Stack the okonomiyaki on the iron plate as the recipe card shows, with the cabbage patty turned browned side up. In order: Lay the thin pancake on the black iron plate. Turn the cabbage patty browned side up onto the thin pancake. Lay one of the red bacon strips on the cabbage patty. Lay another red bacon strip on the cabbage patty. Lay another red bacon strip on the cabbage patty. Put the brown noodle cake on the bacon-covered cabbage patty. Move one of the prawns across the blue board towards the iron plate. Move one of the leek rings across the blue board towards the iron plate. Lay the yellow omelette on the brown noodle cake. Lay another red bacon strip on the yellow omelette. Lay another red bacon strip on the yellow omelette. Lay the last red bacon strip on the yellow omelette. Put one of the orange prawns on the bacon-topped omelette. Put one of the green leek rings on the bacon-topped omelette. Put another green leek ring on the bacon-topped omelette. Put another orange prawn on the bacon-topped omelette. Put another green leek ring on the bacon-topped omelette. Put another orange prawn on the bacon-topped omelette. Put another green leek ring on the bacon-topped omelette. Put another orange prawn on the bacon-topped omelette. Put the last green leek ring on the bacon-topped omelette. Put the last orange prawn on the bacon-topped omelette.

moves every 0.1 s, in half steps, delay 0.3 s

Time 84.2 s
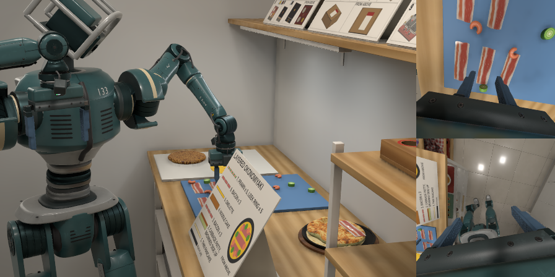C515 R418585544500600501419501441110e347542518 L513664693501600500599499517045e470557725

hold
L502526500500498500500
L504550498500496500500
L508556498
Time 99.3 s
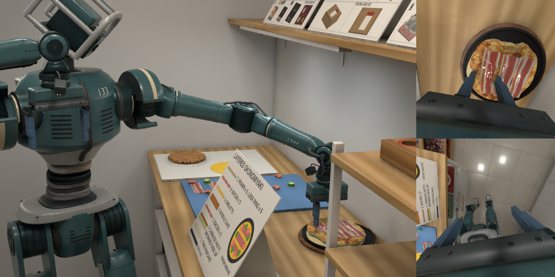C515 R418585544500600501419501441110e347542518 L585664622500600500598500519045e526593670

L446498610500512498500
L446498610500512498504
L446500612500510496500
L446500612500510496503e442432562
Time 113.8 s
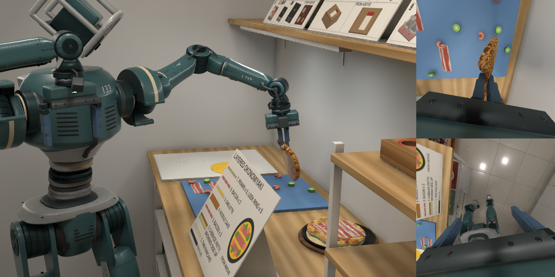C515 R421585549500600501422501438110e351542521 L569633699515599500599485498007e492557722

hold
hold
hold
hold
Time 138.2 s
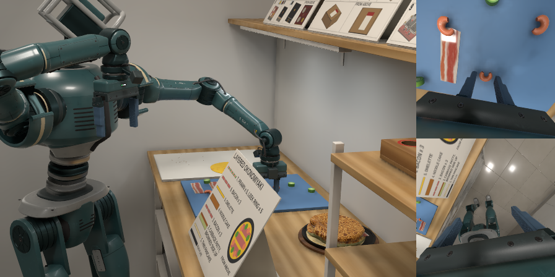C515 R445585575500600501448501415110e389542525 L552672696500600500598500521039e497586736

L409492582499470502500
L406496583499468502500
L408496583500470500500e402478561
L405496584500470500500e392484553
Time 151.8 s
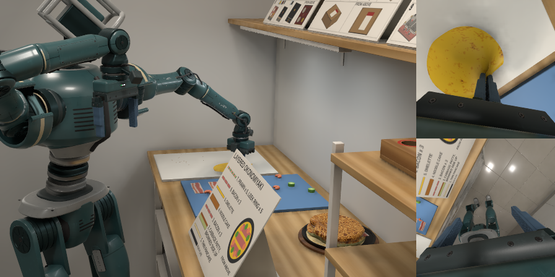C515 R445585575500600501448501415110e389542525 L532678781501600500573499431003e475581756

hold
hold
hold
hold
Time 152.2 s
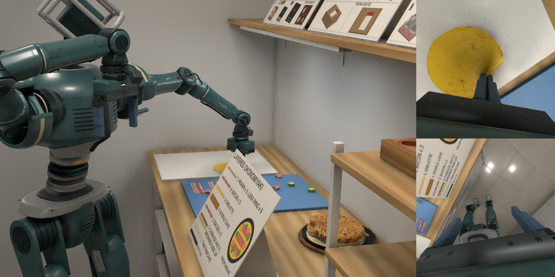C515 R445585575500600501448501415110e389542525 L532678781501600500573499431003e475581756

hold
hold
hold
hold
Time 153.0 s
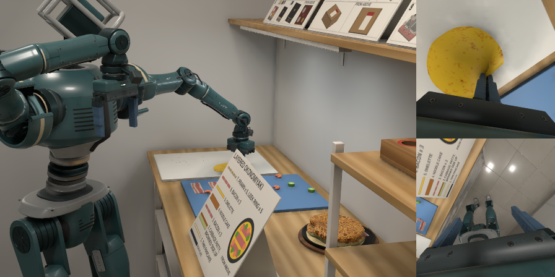C515 R445585575500600501448501415110e389542525 L532678781501600500573499431003e475581756

hold
hold
hold
hold
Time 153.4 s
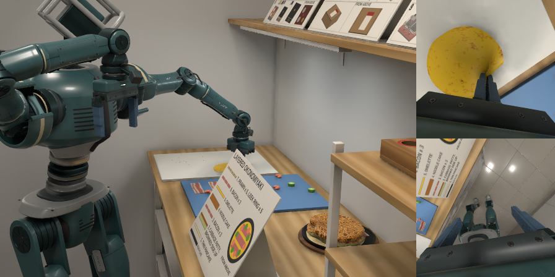C515 R445585575500600501448501415110e389542525 L532678781501600500573499431003e475581756

hold
hold
hold
hold
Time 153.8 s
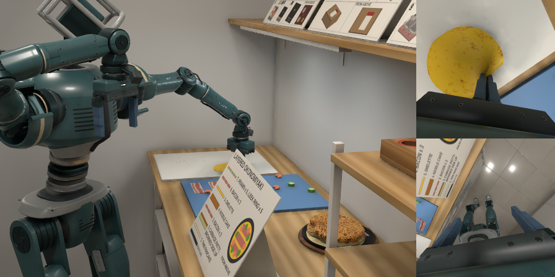C515 R445585575500600501448501415110e389542525 L532678781501600500573499431003e475581756

hold
hold
hold
hold
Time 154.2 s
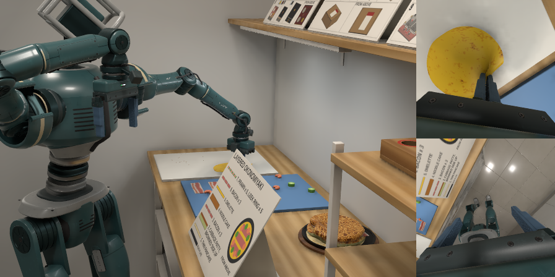C515 R445585575500600501448501415110e389542525 L532678781501600500573499431003e475581756

hold
hold
hold
hold
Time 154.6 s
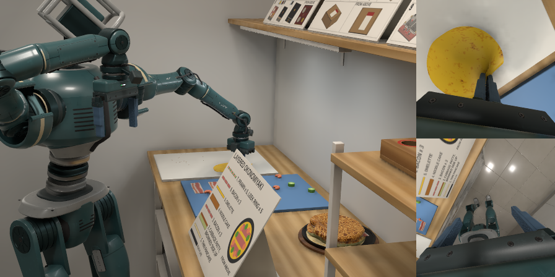C515 R445585575500600501448501415110e389542525 L532678781501600500573499431003e475581756

hold
hold
hold
hold
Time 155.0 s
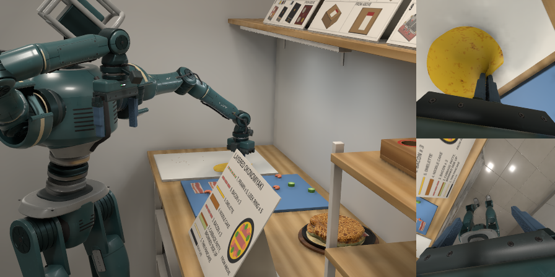C515 R445585575500600501448501415110e389542525 L532678781501600500573499431003e475581756

hold
hold
hold
hold
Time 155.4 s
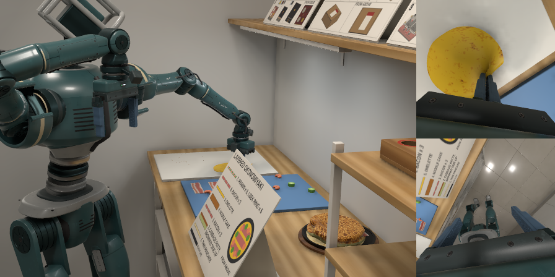C515 R445585575500600501448501415110e389542525 L532678781501600500573499431003e475581756

hold
hold
hold
hold
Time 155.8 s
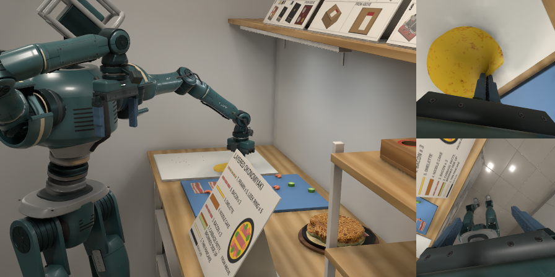C515 R445585575500600501448501415110e389542525 L532678781501600500573499431003e475581756

hold
hold
hold
hold
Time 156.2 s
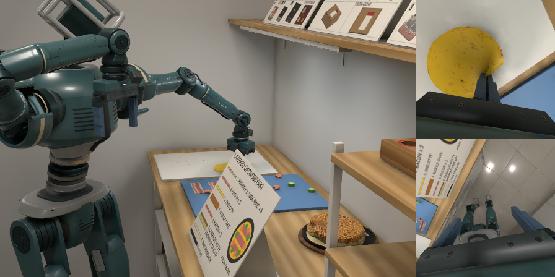C515 R445585575500600501448501415110e389542525 L532678781501600500573499431003e475581756

L497480503
L493454506
L490436509
L488428508
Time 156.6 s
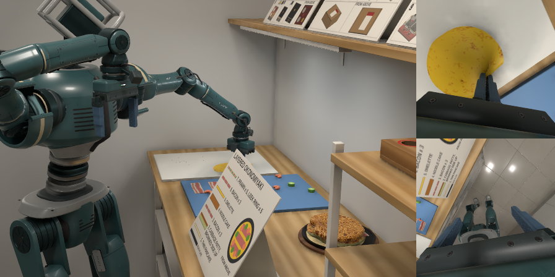C515 R445585575500600501448501415110e389543525 L532676781500600500573500431003e473581757

L490424509
L490426509
L492426503499502502500e468492511
L493428495499504502500
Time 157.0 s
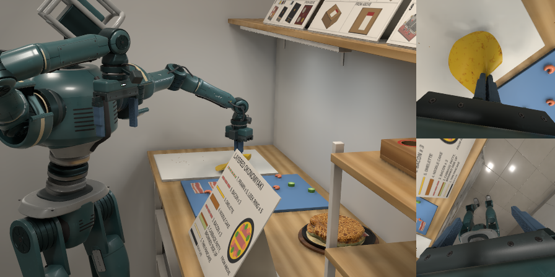C515 R445585575500600501448501415110e389542525 L530661783501600500573499431003e463577762

L499436476500508500500
L501444460500514500500
L507454447500518500500
L510464439500518500500
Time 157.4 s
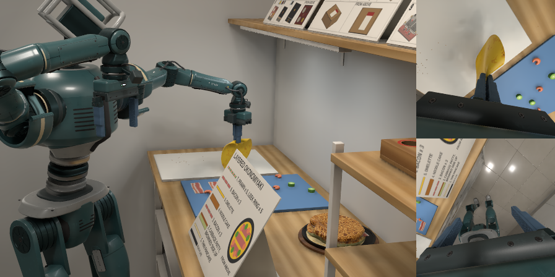C515 R445585575500600501448501415110e389542525 L529645782500600500570500429003e457575764

L510470437499518502500
L510470439499518502500
L508474447500516500500e509508499
L506480459500514500500e507506499
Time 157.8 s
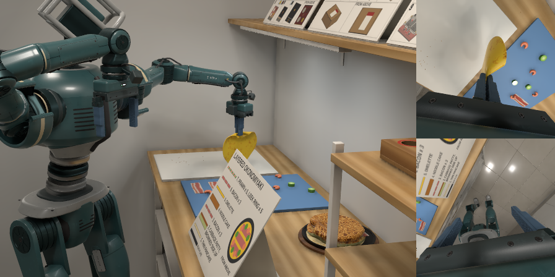C515 R445585575500600501448501415110e389542525 L530636769500600500560500420003e456573764

L505488476e507504499
Le503500499
hold
hold
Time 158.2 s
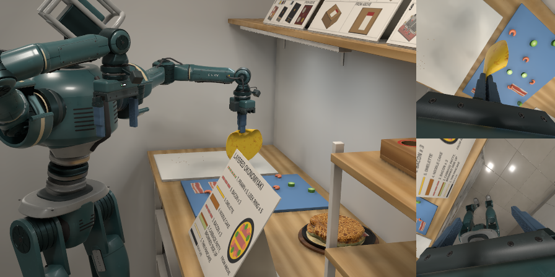C515 R445585575500600501448501415110e389542525 L532631760500600501552500414003e457574764

hold
hold
hold
hold
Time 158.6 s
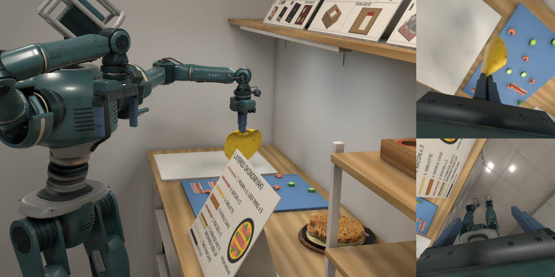C515 R445585575500600501448501415110e389542525 L532631760500600500552500414003e457574764

hold
hold
hold
hold
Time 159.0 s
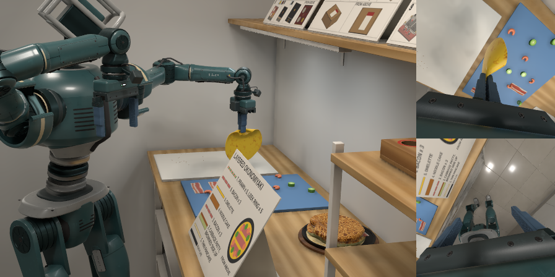C515 R445585575500600501448501415110e389542525 L532631760500600500552500414003e457574764

hold
hold
hold
hold
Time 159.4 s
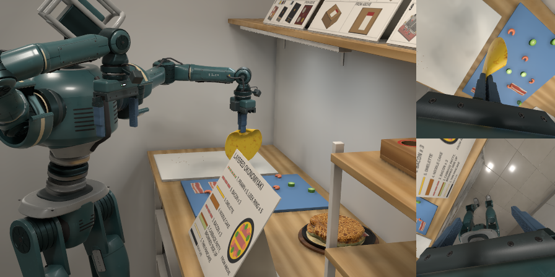C515 R445585575500600501448501415110e389542525 L532631760500600500552500414003e457574764

hold
hold
hold
hold
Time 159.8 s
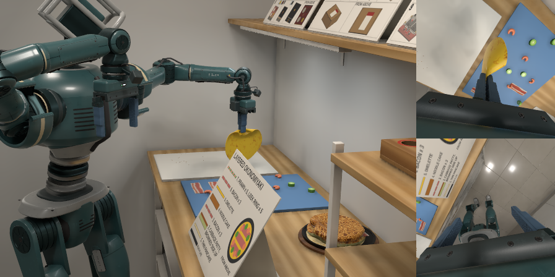C515 R445585575500600501448501415110e389542525 L532631760500600500552500414003e457574764

hold
hold
hold
hold
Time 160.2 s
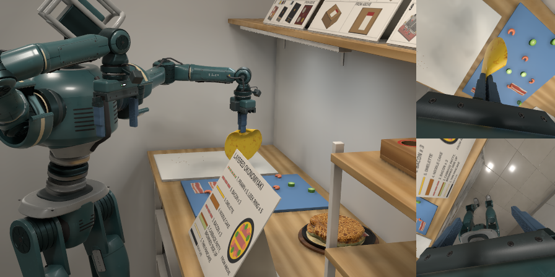C515 R445585575500600501448501415110e389542525 L532631760500600500552500414003e457574764

hold
hold
hold
hold
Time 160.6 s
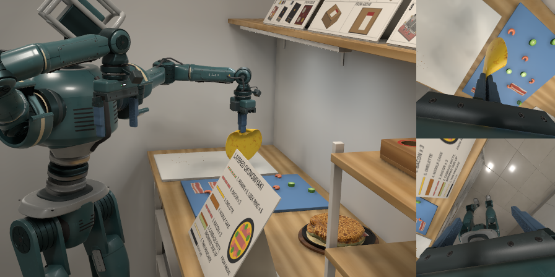C515 R445585575500600501448501415110e389542525 L532631760500600500552500414003e457574764

hold
hold
hold
hold
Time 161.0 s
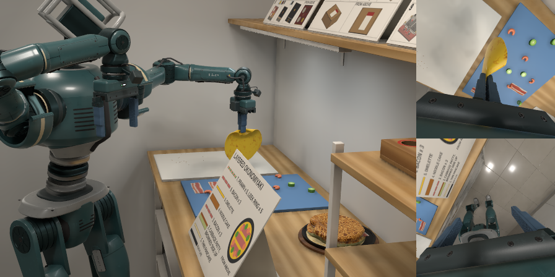C515 R445585575500600501448501415110e389542525 L532631760500600500552500414003e457574764

hold
hold
hold
hold
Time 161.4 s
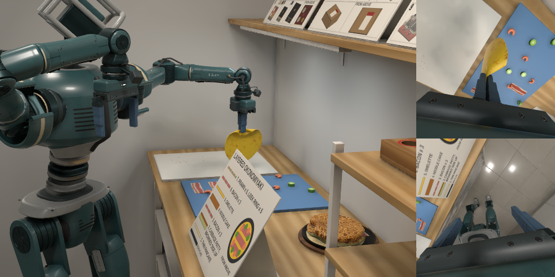C515 R445585575500600501448501415110e389542525 L532631760500600500552500414003e457574764

hold
hold
hold
hold
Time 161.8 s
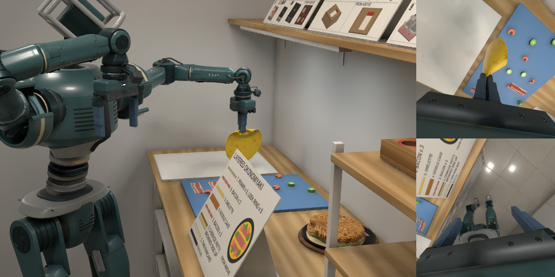C515 R445585575500600501448501415110e389542525 L532631760500600500552500414003e457574764

hold
hold
hold
hold
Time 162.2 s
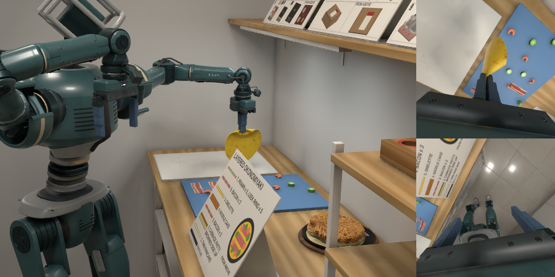C515 R445585575500600501448501415110e389542525 L532631760500600500552500414003e457574764

hold
hold
hold
hold
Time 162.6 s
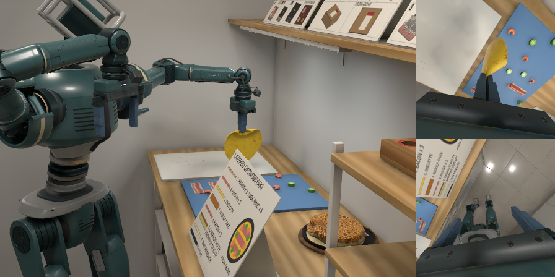C515 R445585575500600501448501415110e389542525 L532631760500600500552500414003e457574764

hold
hold
hold
hold
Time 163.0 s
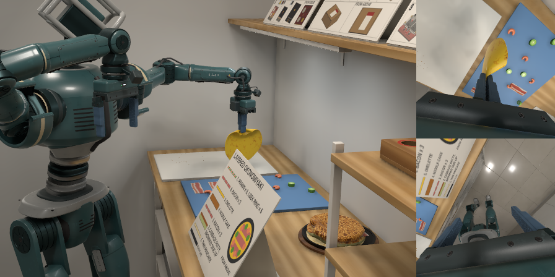C515 R445585575500600501448501415110e389542525 L532631760500600500552500414003e457574764

hold
hold
hold
hold
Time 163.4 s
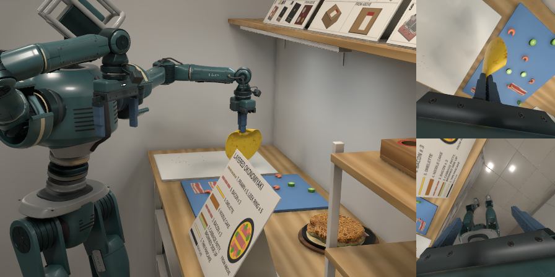C515 R445585575500600501448501415110e389542525 L532631760500600500552500414003e457574764

hold
hold
hold
hold
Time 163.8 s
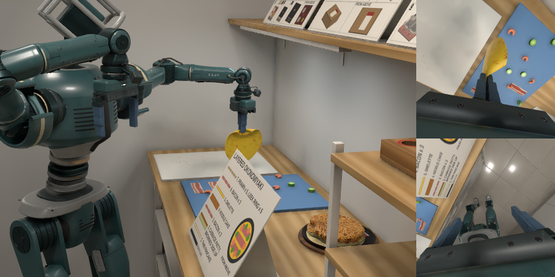C515 R445585575500600501448501415110e389542525 L532631760500600500552500414003e457574764

hold
hold
hold
B501500498
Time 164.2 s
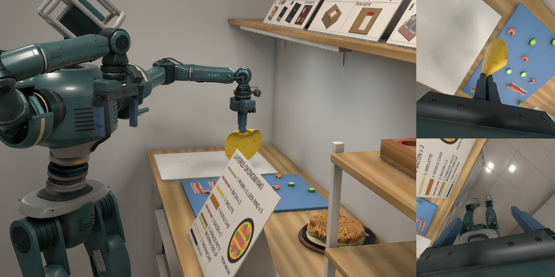C515 R445585575500600501448501415110e389542525 L532631760500600500552500414003e457574764

B503498488
B506496473
B509493457
B512491445
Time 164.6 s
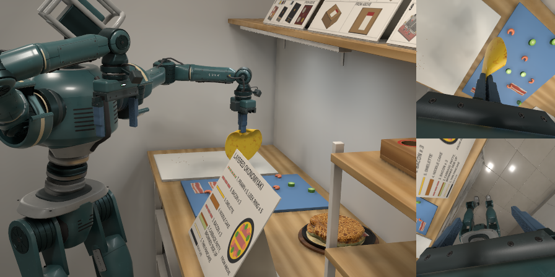C515 R444585575500600501446500416110e388542525 L534631758500600500551500414003e459574762

B514489437
B515489433
B515489434
B513490440
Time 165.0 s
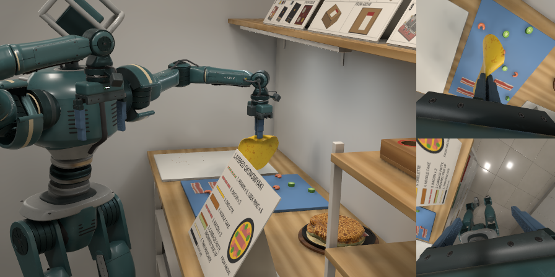C515 R434585561500600501434501425110e370542521 L552631728500600500536500407003e478574745

B511492450
L498500502 B508495464
B504497480
hold
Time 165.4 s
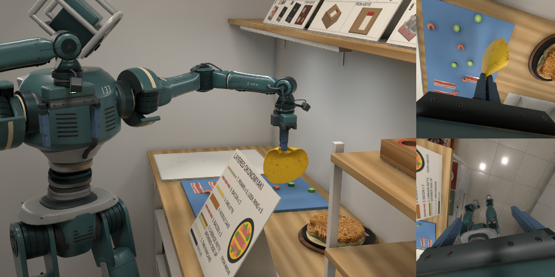C515 R420585548500600501421501439110e350542521 L566631691500600500518500402003e497574721

hold
hold
hold
hold
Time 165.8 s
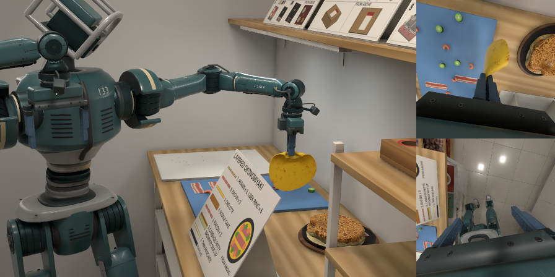C515 R417585547500600501419501441110e346542521 L568631684500600500515500401003e500574716

hold
hold
hold
hold
